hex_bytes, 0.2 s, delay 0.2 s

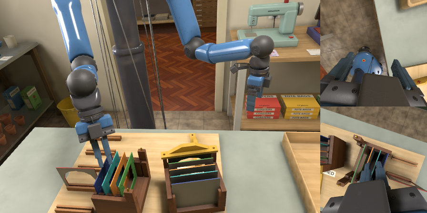R -207 486 465, 14 90 -40, -94 -1 -35, 14. L 313 554 785, 0 100 0, -55 0 -83, 94. Base. Camera 675, -6 57 82, 99 11 0

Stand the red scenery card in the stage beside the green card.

7418A27DE8BB7A1662D8A800800800800800800000800800800
